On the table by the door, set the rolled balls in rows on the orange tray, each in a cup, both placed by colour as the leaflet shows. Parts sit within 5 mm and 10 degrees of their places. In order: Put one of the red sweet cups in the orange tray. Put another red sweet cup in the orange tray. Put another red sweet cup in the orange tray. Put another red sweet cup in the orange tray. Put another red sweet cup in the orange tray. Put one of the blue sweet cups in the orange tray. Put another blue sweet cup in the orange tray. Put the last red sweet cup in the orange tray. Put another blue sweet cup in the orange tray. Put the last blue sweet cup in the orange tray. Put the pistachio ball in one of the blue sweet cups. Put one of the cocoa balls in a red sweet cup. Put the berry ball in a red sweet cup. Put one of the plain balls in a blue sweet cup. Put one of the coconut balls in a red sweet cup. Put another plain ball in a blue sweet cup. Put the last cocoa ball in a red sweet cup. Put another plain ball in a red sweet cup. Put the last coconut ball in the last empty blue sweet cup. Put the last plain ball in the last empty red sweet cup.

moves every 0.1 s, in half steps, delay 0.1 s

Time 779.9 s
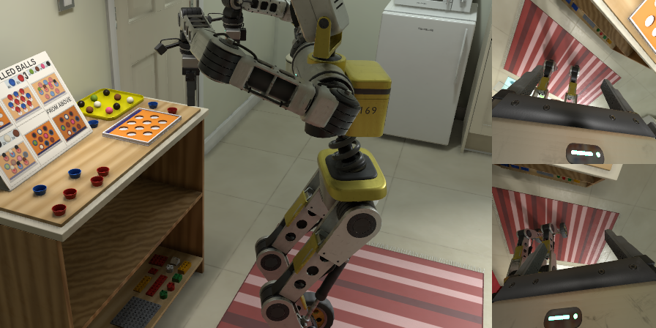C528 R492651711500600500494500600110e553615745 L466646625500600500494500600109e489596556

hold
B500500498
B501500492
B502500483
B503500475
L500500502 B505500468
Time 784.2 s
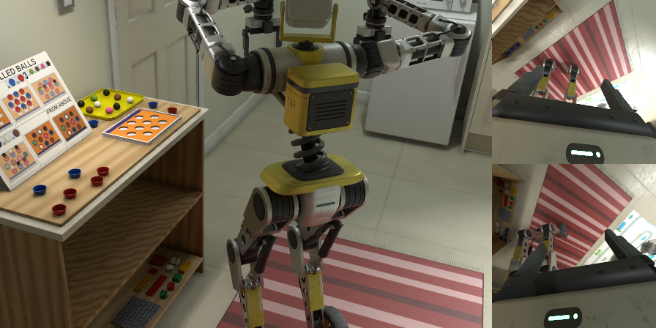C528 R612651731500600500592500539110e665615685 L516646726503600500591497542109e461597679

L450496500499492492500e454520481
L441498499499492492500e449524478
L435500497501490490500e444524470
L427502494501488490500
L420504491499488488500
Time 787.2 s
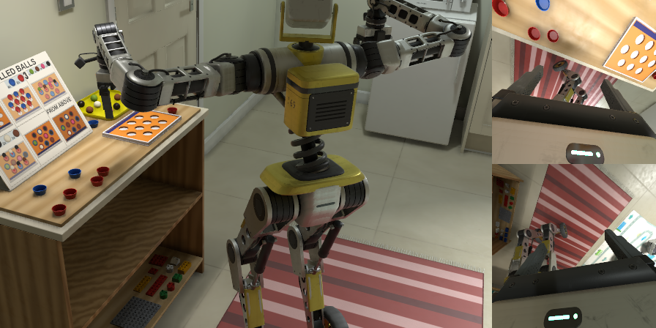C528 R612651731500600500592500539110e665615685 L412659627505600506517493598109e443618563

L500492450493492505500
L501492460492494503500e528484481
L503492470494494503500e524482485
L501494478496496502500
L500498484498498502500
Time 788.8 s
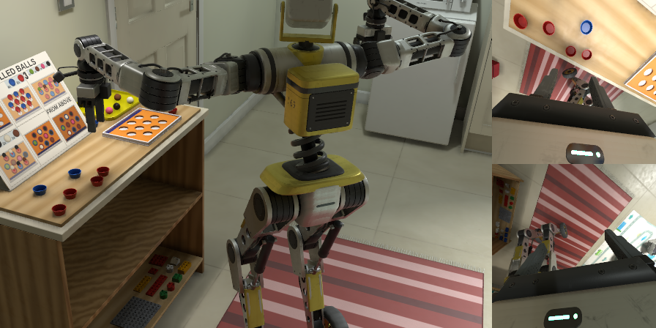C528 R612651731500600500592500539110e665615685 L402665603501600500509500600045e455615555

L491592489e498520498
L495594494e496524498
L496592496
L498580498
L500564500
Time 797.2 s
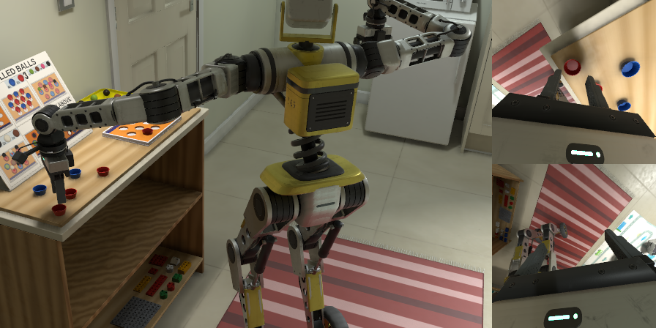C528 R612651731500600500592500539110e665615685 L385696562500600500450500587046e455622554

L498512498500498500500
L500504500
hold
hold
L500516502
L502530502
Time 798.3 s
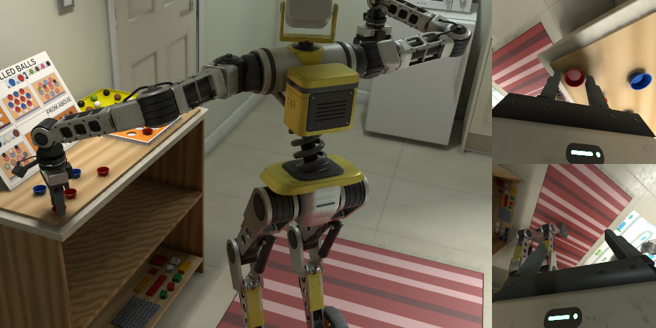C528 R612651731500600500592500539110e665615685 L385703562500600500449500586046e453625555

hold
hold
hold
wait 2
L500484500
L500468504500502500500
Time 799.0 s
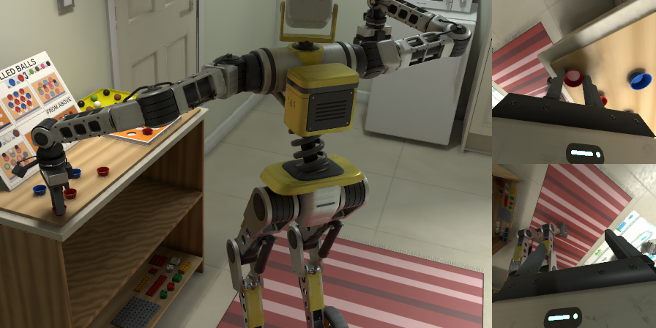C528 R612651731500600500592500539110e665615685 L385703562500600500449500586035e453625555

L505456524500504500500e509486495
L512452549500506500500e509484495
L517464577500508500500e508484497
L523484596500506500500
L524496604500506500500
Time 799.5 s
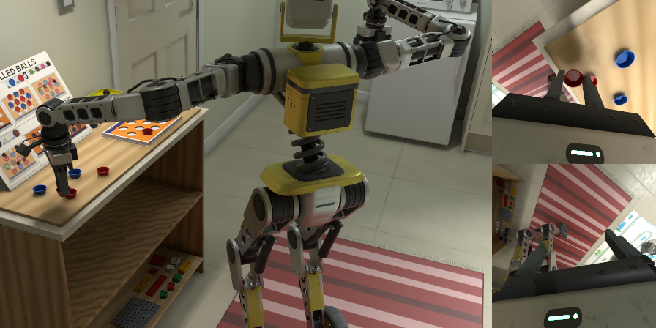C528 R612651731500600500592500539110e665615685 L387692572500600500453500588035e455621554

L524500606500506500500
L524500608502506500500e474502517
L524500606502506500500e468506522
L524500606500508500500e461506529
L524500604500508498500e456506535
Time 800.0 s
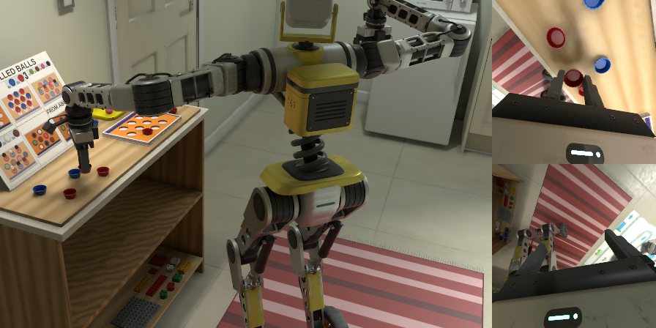C528 R612651731500600500592500539110e665615685 L394692601499600500458500591035e449620558

L524500606502506498500e454508539
L524502606502506500500e453508546
L522500606500506500500e451514550
L524500604500506500500
L524500606502508500500
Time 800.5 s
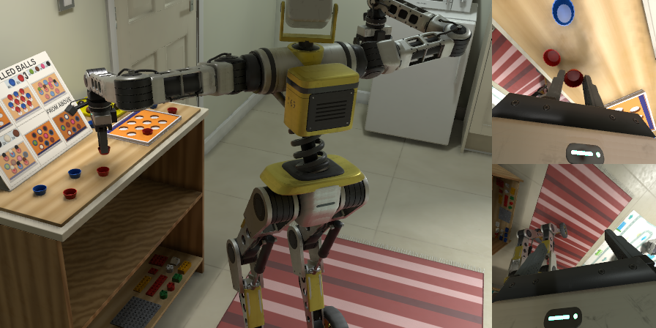C528 R612651731500600500592500539110e665615685 L400692631500600499464501593035e436622570

L524500604502508500500
L524500604500506500500
L524500606500506500500
L524500606500506500500
L522500604502506500500
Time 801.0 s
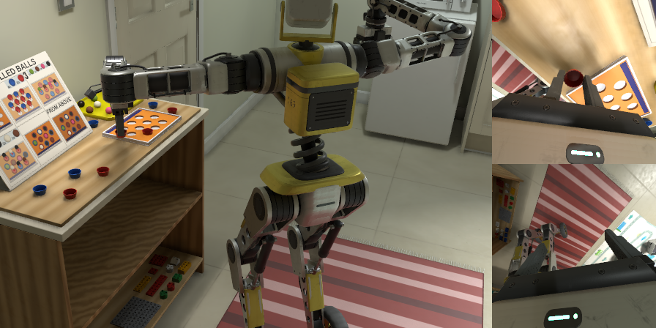C528 R612651731500600500592500539110e665614685 L407692660500600499470501595035e423626591

L522502604502506500500
L524506602500506500500
L520520588500508500500
L516534567
L508538535502504502500e502510534
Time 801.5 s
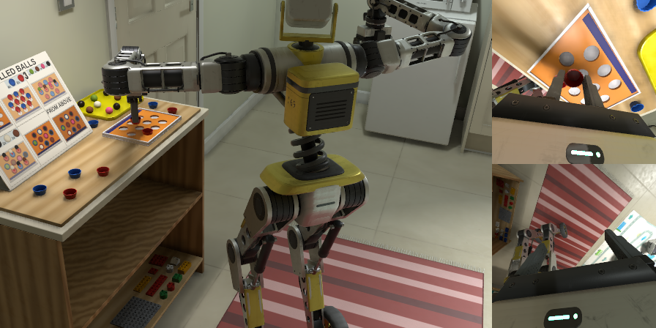C528 R612651731500600500592500539110e665614685 L413694688501600499476501597035e418631617

L501534510502504502500e501504510
L500524498e500504500
L500516500e500504500
L500508500
hold
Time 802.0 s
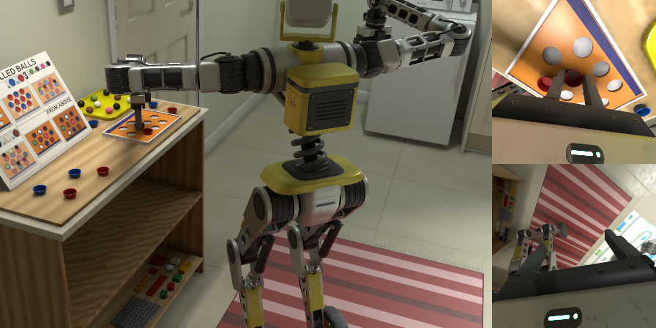C528 R612651731500600500592500539110e665614685 L414702693500600500478500598035e418633622

hold
L500500500500500500507
hold
hold
hold
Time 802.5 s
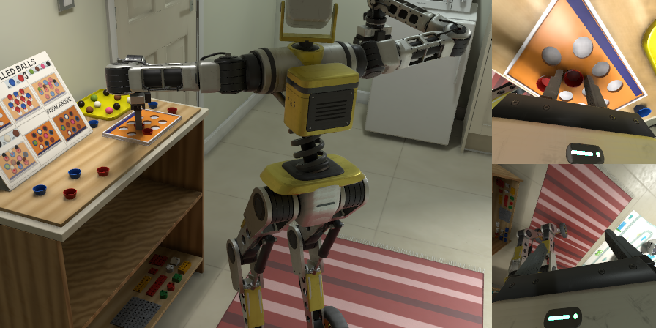C528 R612651731500600500592500539110e665615685 L414702693500600500478500598042e418633622

L500492500
L500476498
L496462482500502500500
L491458453500504500500
L488466427500504500505
L486482411500504500500
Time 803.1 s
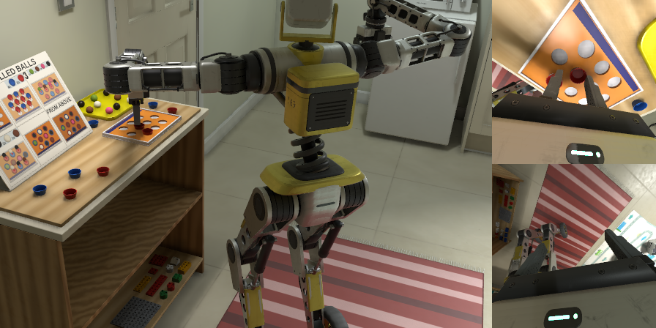C528 R612651731500600500592500539110e665615685 L413695688500600500480500598042e418631616

L485494405498506498500
L485500403498506498500
L483502405500504500500
L483500405500504500500
L485500403498506500500
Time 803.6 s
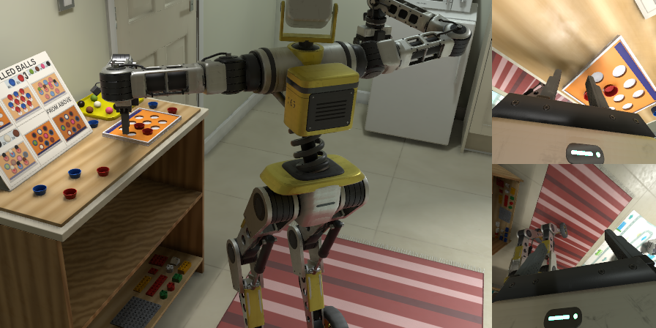C528 R612651731500600500592500539110e665615685 L409693662500600500484500599047e423627592

L485500405500506500500e540486425
L483500405500504500500e544492429
L483500405500504500500e545488438
L483502405498504500500e546484444
L485504403498504500500e548486448
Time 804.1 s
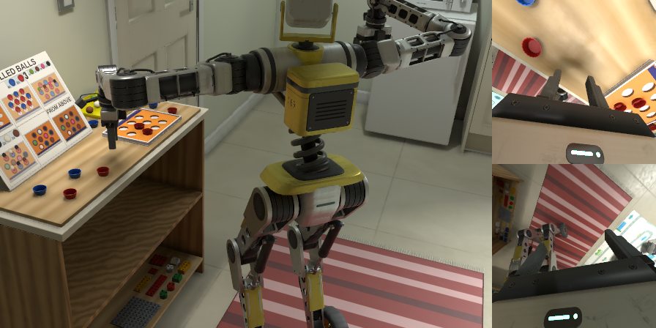C528 R612651731500600500592500539110e665614685 L404693635500600501489499599047e435622571

L486510415500506500500e543492457
L489522435500506500500
L491526459
L496520482
L500512496
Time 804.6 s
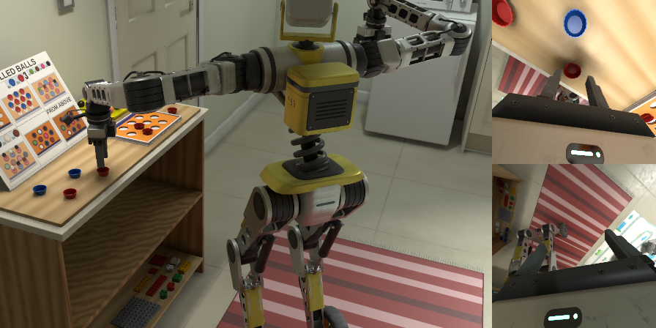C528 R612651731500600500592500539110e665614685 L401697615500600500494500600047e444620561

hold
hold
hold
L500514502
L500526502
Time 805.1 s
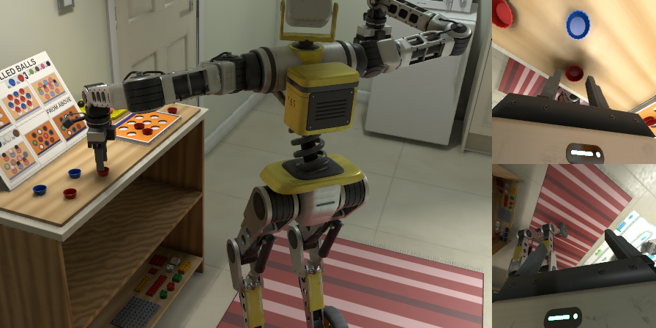C528 R612651731500600500592500539110e665614685 L401699615500600500493500600047e444620561

L500522500
L500512500
hold
hold
L500500500500500500485
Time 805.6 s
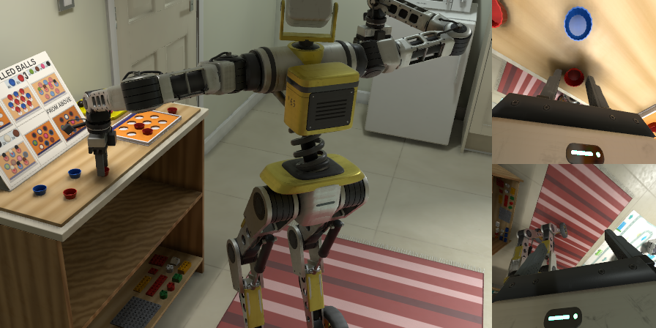C528 R612651731500600500592500539110e665614685 L401703615500600500493500600047e443620563

hold
hold
hold
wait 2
L500486500
L500470504
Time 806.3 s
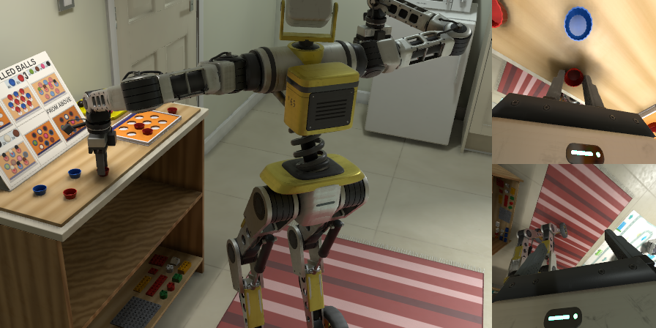C528 R612651731500600500592500539110e665614685 L401703615500600500493500600034e443620563

L504456522
L509452543
L514466569e471514527
L518482591
L519494600
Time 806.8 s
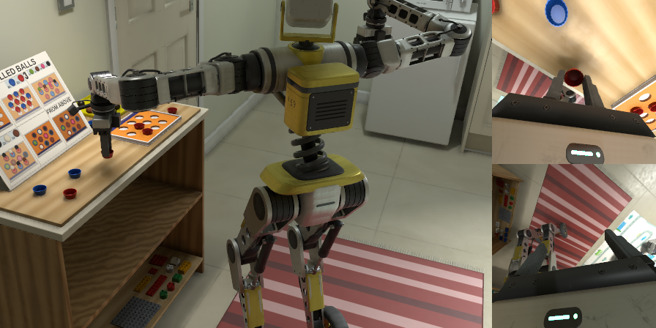C528 R612651731500600500592500539110e665614685 L403692627500600500493500600034e440621565

L519500600
L519500600
L519500600
L521500600
L519500600
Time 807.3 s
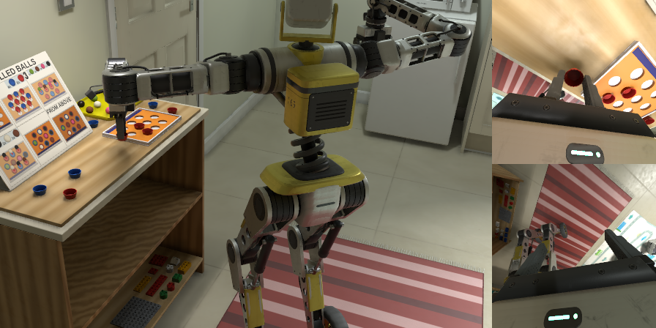C528 R612651731500600500592500539110e665615685 L409692655500600499493501600034e426625583

L519500598
L519500598
L519500600
L519502600e489508596
L519502600
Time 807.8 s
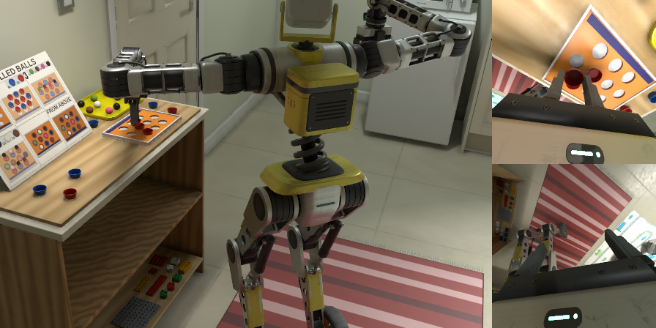C528 R612651731500600500592500539110e665615685 L414692683500600499493501600034e419630609

L519506596
L517522581
L513534561
L506538532
L501532510
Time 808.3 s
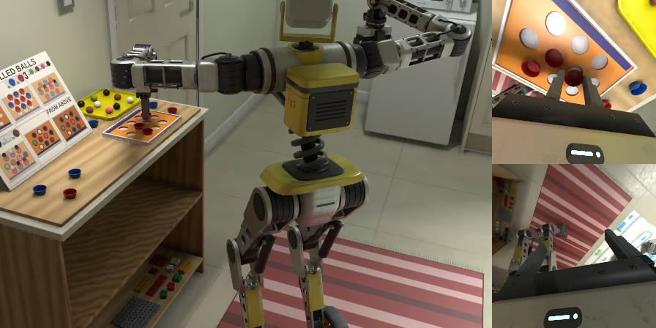C528 R612651731500600500592500539110e665615685 L419698705500600499493501600034e420633632

L500524500
L500516500
L500508500
hold
hold
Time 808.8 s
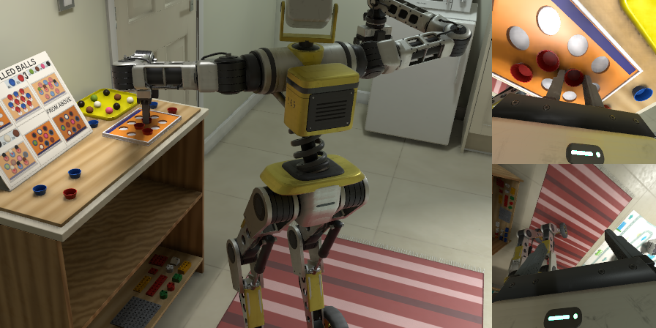C528 R612651731500600500592500539110e665615685 L419702705499600500493500600034e420635634

L500502498500500498508
hold
hold
hold
L500490500
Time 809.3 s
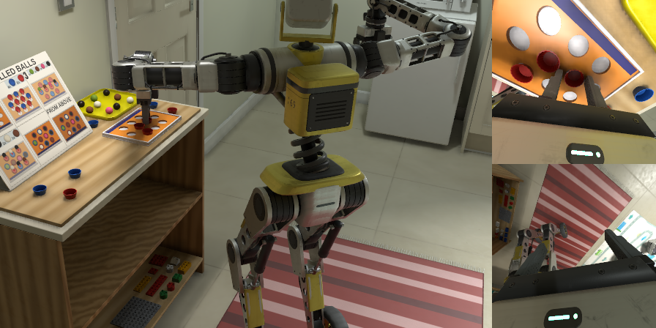C528 R612651731500600500592500539110e665615685 L419702705500600500493500600042e420635634

L500474500
L494462483500498500500
L486458451
L479466424500496500504
L476482410500494500500
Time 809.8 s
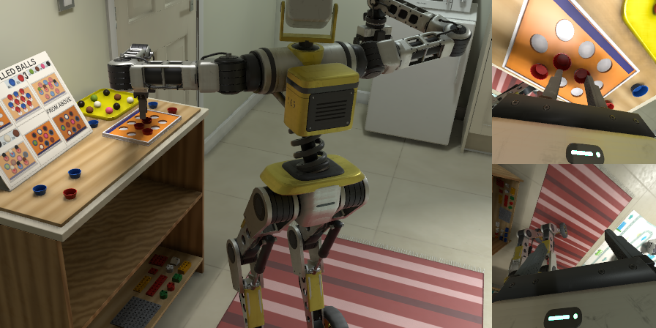C528 R612651731500600500592500539110e665615685 L417694698500600500492500600044e419633628

L475494404
L475500402500496500500
L473502402500496500500
L473500404500496500500
L475500404498496500500
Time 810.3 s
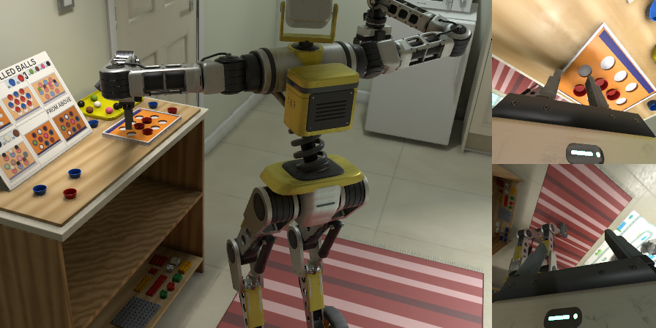C528 R612651731500600500592500539110e665615685 L409693671500600501488499599046e420629602

L475500402498496500500
L473500402500496498500
L473500402500494498500
L475500404e539490433
L475500404498496500500
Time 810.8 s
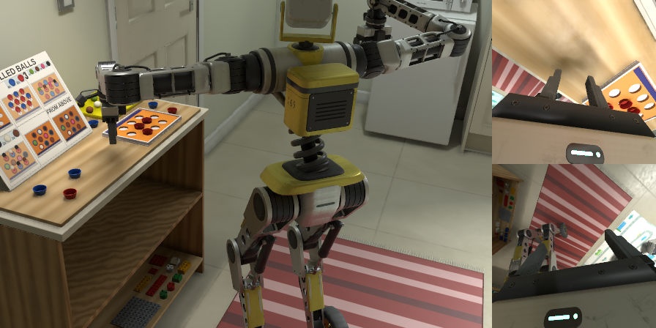C528 R612651731500600500592500539110e665615685 L402693643500600500483500599046e428623580

L473500402498496500500
L473500402500496500500
L473500404500494500500
L473500402e540494461
L475500402498496500500e538496465
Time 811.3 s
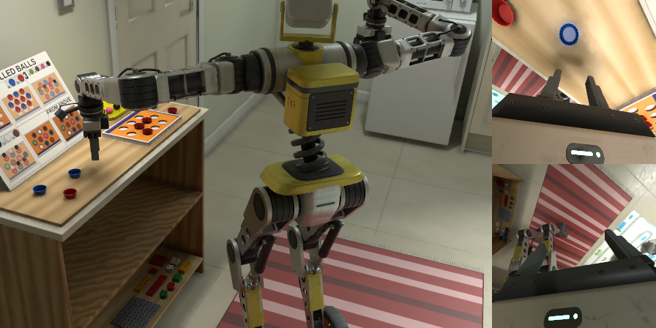C528 R612651731500600500592500539110e665615685 L395693617500600500479500598046e440620565

L475500402500496500500e533496472
L473500402500496500500e530498477
L473502404498494502500e524502481
L476512414
L482522434500496500500
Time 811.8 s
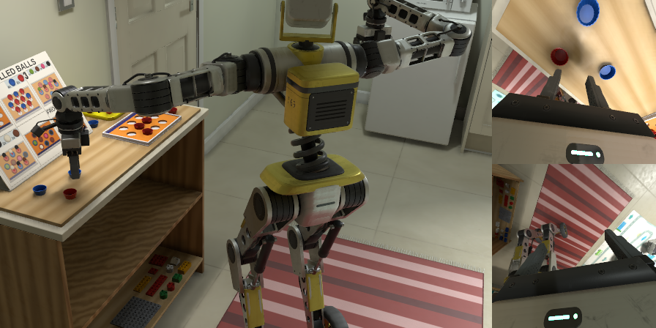C528 R612651731500600500592500539110e665614685 L388693590500600500475500597046e449620557

L489526459500496500500
L494520483
L498512496
hold
hold
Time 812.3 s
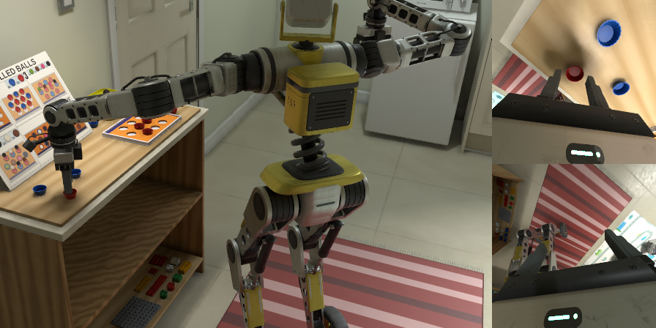C528 R612651731500600500592500539110e665614685 L386698582500600500473500596046e450621557

hold
L500514502
L500528502
L500524500
L500512500
L500504500
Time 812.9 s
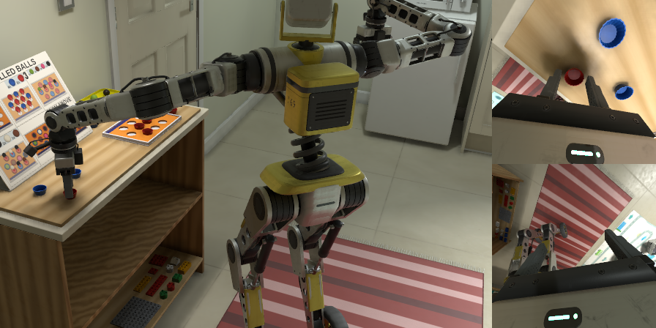C528 R612651731500600500592500539110e665614685 L386703582500600500473500596046e449622558

hold
hold
L500500500500500500485
hold
hold
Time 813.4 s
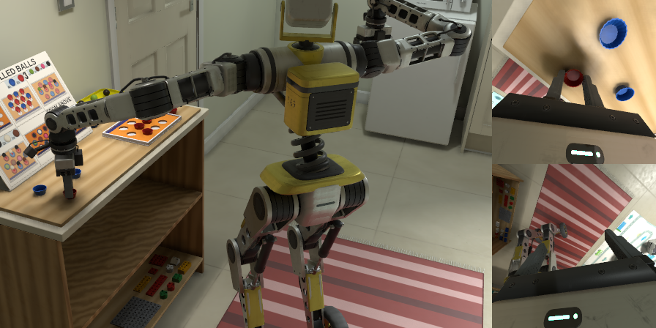C528 R612651731500600500592500539110e665614685 L386703582500600500473500596034e449622558

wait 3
L500484500
L501468506
L505456524e504494498
L507450547
L511464575
